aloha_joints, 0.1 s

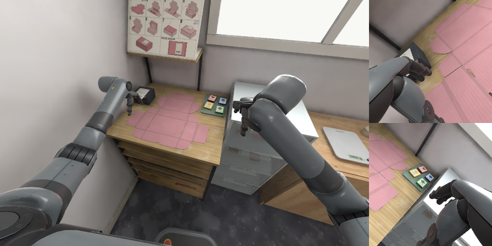R joints 29 41 -25 133 30 -104 52, 520 -156 998, 0 0 -100, 100 0 0, 96, tips 17 -13 122, 29 106 123, 6 107 125, -18 107 121. L joints 38 34 -8 65 39 -70 -6, 705 385 844, -8 2 -100, -98 16 9, 96, tips 17 13 122, 29 -106 123, 6 -107 125, -18 -107 121. Torso joints 622. Base. Camera 129 10 1376, 68 9 -73, 13 -99 0
[0.670, 0.592, -0.133, 1.137, 0.678, -1.223, -0.104, 1.00, 0.017, 0.013, 0.122, 0.029, -0.106, 0.123, 0.006, -0.107, 0.125, -0.018, -0.107, 0.121, 0.505, 0.723, -0.444, 2.319, 0.517, -1.807, 0.904, 1.00, 0.017, -0.013, 0.122, 0.029, 0.106, 0.123, 0.006, 0.107, 0.125, -0.018, 0.107, 0.121, 0.622, 0.000, 0.000, 0.000]

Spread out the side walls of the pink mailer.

[0.683, 0.582, -0.143, 1.099, 0.672, -1.200, -0.104, 1.00, 0.017, 0.013, 0.122, 0.029, -0.106, 0.123, 0.006, -0.107, 0.125, -0.018, -0.107, 0.121, 0.556, 0.659, -0.577, 2.171, 0.428, -1.736, 0.954, 1.00, 0.017, -0.013, 0.122, 0.029, 0.106, 0.124, 0.006, 0.107, 0.125, -0.018, 0.107, 0.121, 0.622, 0.000, 0.000, 0.000]
